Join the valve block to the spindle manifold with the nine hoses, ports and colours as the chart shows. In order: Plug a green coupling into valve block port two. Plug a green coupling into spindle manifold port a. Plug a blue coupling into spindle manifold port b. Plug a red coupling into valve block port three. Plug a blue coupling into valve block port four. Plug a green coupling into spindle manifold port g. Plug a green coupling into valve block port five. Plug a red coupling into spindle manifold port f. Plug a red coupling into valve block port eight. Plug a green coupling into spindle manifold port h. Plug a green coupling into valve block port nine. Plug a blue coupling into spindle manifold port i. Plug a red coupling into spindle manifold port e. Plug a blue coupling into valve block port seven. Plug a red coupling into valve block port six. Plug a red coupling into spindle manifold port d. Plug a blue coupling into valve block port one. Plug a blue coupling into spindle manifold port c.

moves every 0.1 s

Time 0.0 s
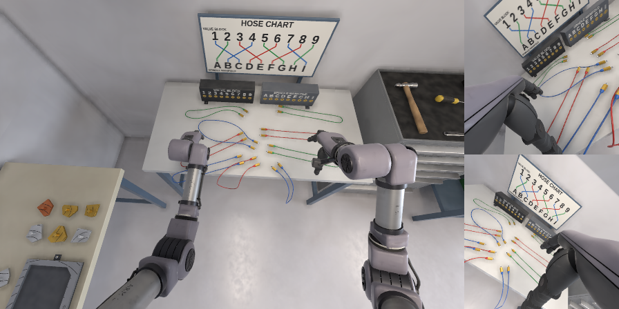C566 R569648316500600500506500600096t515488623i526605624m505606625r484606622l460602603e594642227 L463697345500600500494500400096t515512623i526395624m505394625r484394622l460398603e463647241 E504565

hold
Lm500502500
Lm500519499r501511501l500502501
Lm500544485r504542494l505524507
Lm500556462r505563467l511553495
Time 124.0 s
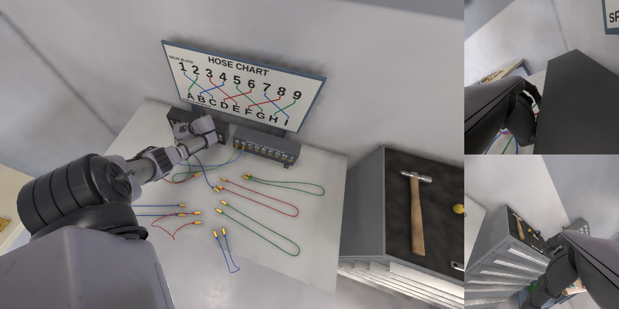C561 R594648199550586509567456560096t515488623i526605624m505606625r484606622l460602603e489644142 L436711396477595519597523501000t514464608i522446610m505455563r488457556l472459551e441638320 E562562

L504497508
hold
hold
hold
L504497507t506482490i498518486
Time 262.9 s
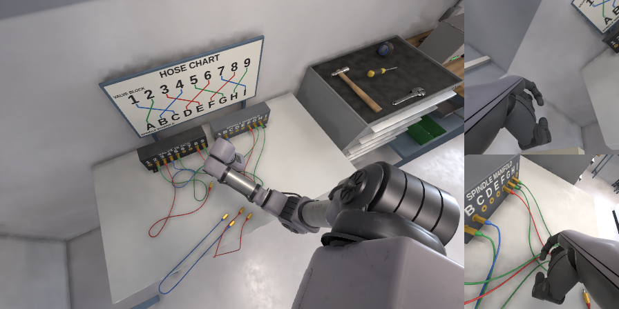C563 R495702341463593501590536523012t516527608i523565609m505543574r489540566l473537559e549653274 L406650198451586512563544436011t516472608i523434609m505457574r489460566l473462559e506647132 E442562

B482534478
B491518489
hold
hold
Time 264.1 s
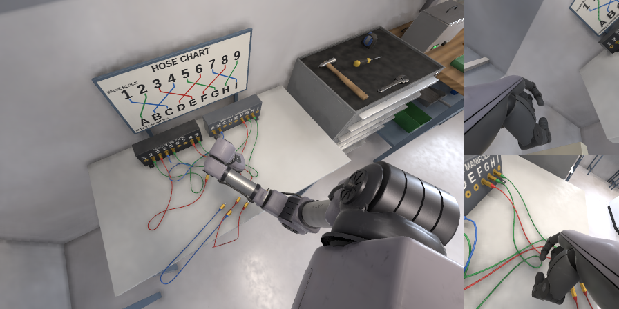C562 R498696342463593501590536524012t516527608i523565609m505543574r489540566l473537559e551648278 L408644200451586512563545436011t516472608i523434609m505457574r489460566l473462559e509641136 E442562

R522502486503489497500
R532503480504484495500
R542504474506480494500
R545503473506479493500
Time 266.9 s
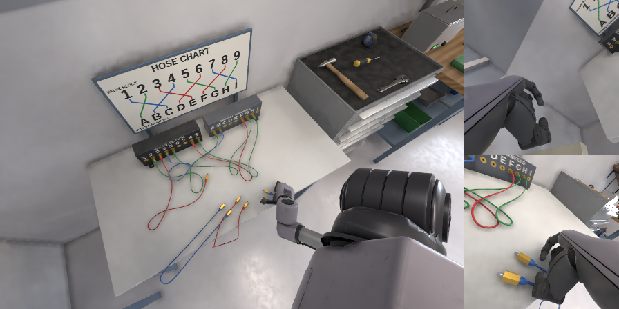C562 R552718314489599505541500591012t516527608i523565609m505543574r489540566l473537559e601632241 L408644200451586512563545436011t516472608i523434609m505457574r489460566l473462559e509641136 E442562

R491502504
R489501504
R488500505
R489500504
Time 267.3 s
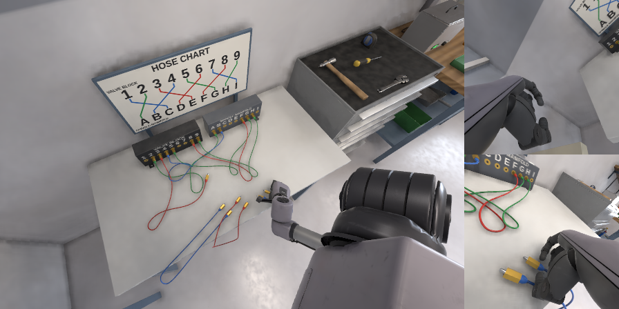C562 R547718316489599505541500591012t516527608i523565609m505543574r489540566l473537559e598634242 L408644200451586512563545436011t516472608i523434609m505457574r489460566l473462559e509641136 E442562

R494501502t500500501
R500502500
R503502499
R503502499
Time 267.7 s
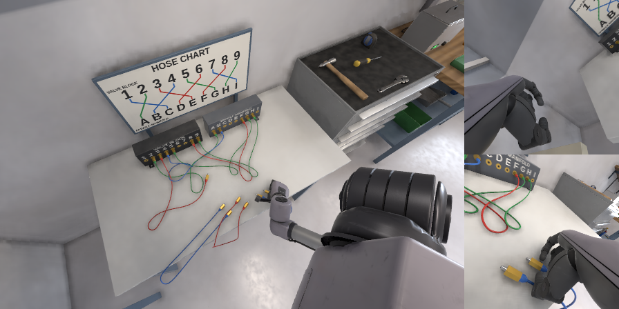C562 R547719316489599505541500591012t516527609i523565609m505543574r489540566l473537559e597635243 L408644200451586512563545436011t516472608i523434609m505457574r489460566l473462559e509641136 E442562

Rt499500500
hold
hold
hold
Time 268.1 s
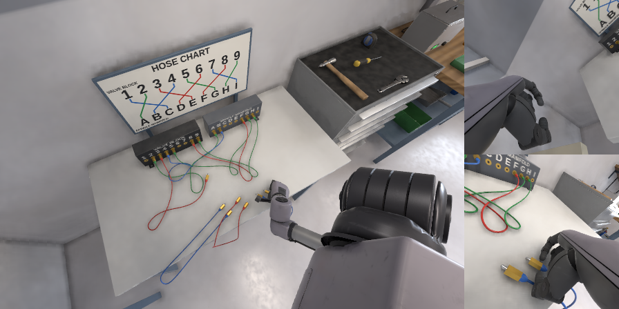C562 R547719316489599505541500591012t516528608i523565609m505543574r489540566l473537559e597635243 L408644200451586512563545436011t516472608i523434609m505457574r489460566l473462559e509641136 E442562

R501500499t498499500
R501499499
R501500499
R500502500
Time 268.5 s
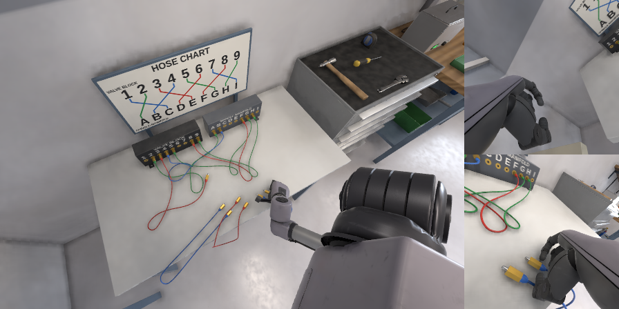C562 R547719316489599505541500591013t515527608i523565609m505543574r489540566l473537559e597635243 L408644200451586512563545436011t516472608i523434609m505457574r489460566l473462559e509641136 E442562

R500502500
Rt500500501
Rt501502501i500498500
Rt501505500i500495500
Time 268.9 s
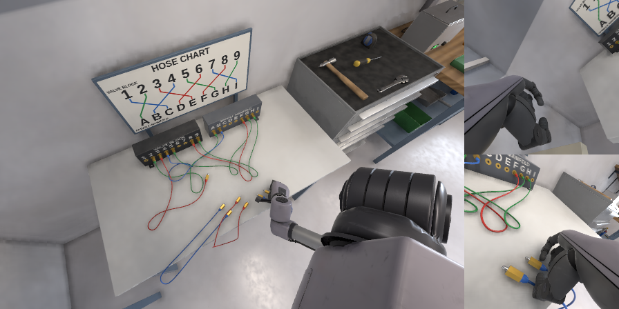C562 R547719316489599505541500591012t515527608i522565609m505543574r489540566l473537559e597635243 L408644200451586512563545436011t516472608i523434609m505457574r489460566l473462559e509641136 E442562

Rt501505500
Ri500495500
Ri499495500
Rt500502500i499495500
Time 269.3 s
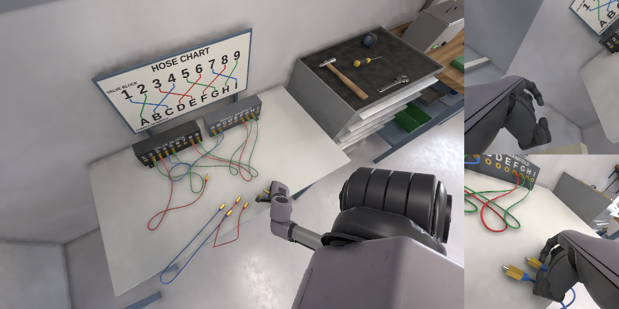C562 R547719316489599505541500591005t515531608i522558610m505543574r489540566l473537559e597635243 L408644200451586512563545436011t516472608i523434609m505457574r489460566l473462559e509641136 E442562

Rt500503500i499495500
Rt500501500i500498499
Rt501505498i500495497m500500499r500500499l500500499
Rt501509496i499491495m500500497r500500497l500500497
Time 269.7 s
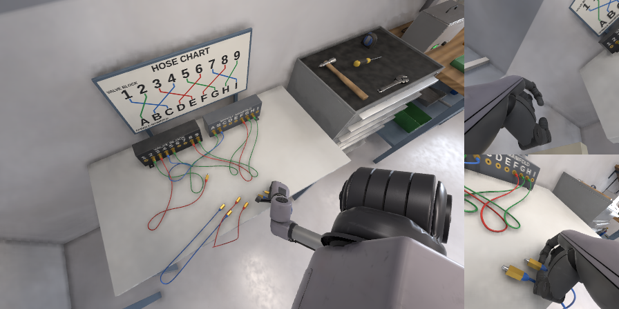C562 R547719316489599505541500591003t515531608i522556609m505543574r489540566l473537559e597635243 L408644200451586512563545436011t516472608i523434609m505457574r489460566l473462559e509641136 E442562

Rt501511496i499490495
Rm500500497r500500497
Rt501507499i499495498m500500497r500500497l500500498
R500499500t502505499m500500497l500500498
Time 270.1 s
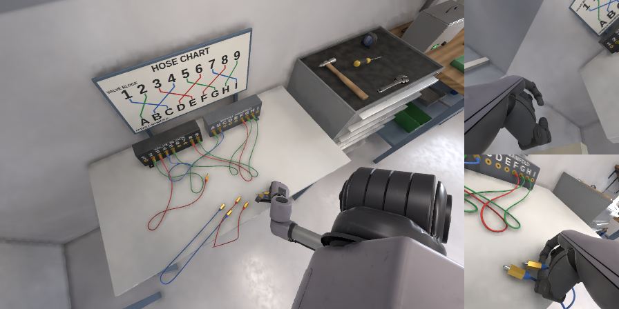C562 R547719316489599505541500591000t514534607i521553609m505543570r489540562l473537556e597635243 L408644200451586512563545436011t516472608i523434609m505457574r489460566l473462559e509641136 E442562

R501497500t502507498i500494497m500500497r500500497l500500498
R500492500i500494497m500500497r500501497l500500498
R500487501t501505498i499495498m500500497l500501498
R500482504m500500497r500501498l500501498
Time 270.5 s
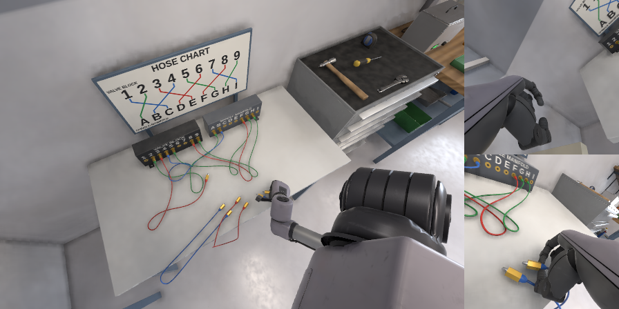C562 R547716316489599505541500591000t515534608i521554609m505543566r488541558l473538554e598634242 L408644200451586512563545436011t516472608i523434609m505457574r489460566l473462559e509641136 E442562

R500477509m500501498r500501499
R501475518r500501499l500501499
R501475525
R501480525
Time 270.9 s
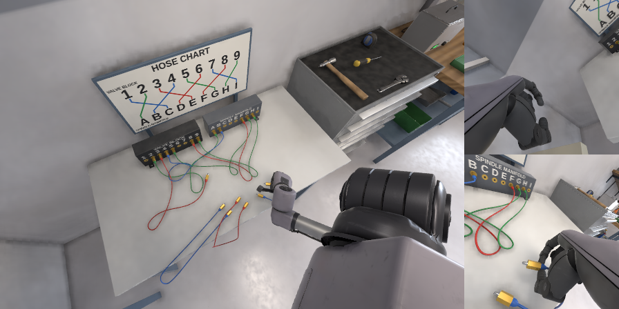C562 R547705324489599505541500591001t514533608i521554610m505544564r488542557l472539552e603633248 L408644200451586512563545436011t516472608i523434609m505457574r489460566l473462559e509641136 E442562

R500487518
R500494508
hold
R500500500
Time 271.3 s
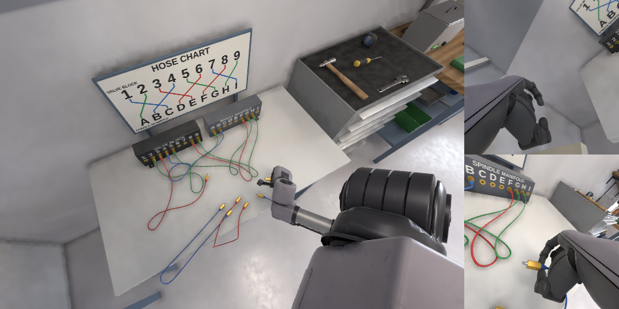C562 R547703327489599505541500591001t514533608i521554610m505544564r488542557l472539552e605633253 L408644200451586512563545436011t516472608i523434609m505457574r489460566l473462559e509641136 E442562

hold
hold
hold
hold
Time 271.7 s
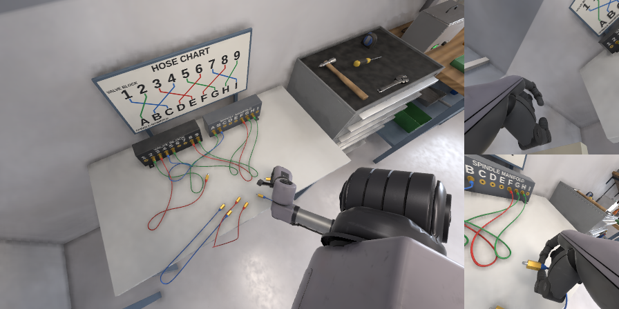C562 R547703327489599505541500591001t514533608i521554610m505544564r488542557l472539552e605633253 L408644200451586512563545436011t516472608i523434609m505457574r489460566l473462559e509641136 E442562

R500503496
R500508491
R499515482
R499520476
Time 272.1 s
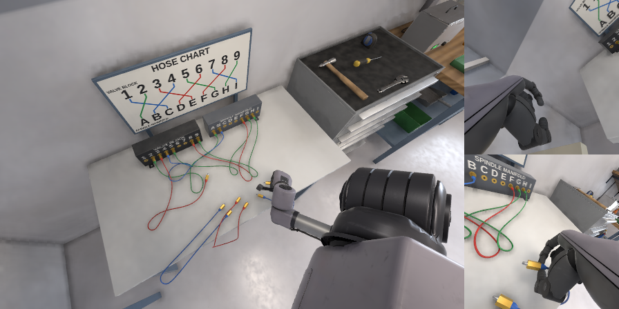C562 R547707322489599505541500591001t514533608i521554610m505544564r488542557l472539552e603633249 L408644200451586512563545436011t516472608i523434609m505457574r489460566l473462559e509641136 E442562

R499524476
R500525482
R500522491
R500517497
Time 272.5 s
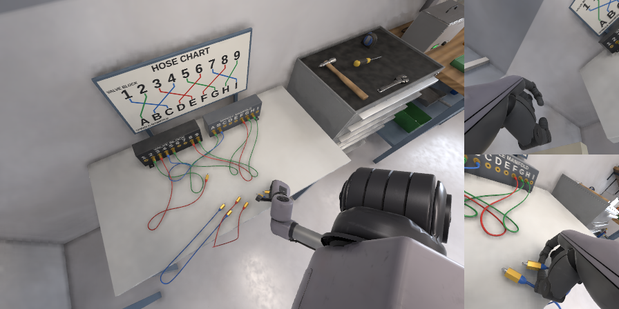C562 R547717316489599505541500591001t514534608i521554610m505544564r488542557l472539552e598634242 L408644200451586512563545436011t516472608i523434609m505457574r489460566l473462559e509641136 E442562

R500511500
R500506500
hold
hold
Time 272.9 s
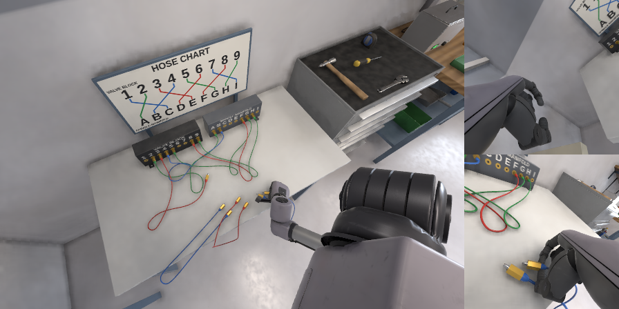C562 R547719316489599505541500591001t514534608i521554610m505544564r488542557l472539552e597635243 L408644200451586512563545436011t516472608i523434609m505457574r489460566l473462559e509641136 E442562

hold
Rr500501500l500501500
Rt501500500i500502499m500500502r500500502l500500501
Rt501491501i501514500m500500506r500499505l500499505
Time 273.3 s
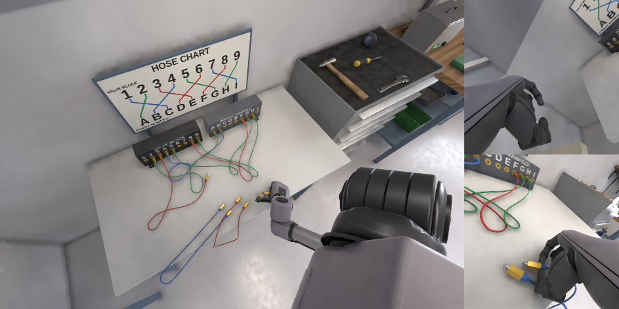C562 R547719316489599505541500591002t515533608i522555609m505544565r488542558l472539553e597635243 L408644200451586512563545436011t516472608i523434609m505457574r489460566l473462559e509641136 E442562

Rt501483500i502522500m500499509r500498507
Rt501484500i502520500m500499508r500498507l500499505
Rt500486500i501511500l500499504
Rt500491500
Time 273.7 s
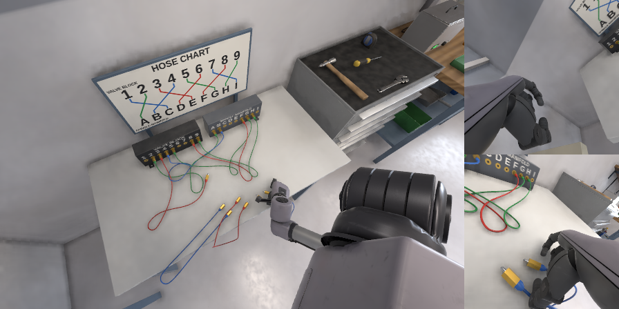C562 R547719316489599505541500591030t516515608i524577610m505543574r489540566l473538559e597635243 L408644200451586512563545436011t516472608i523434609m505457574r489460566l473462559e509641136 E442562

hold
hold
hold
R500499499t500499499
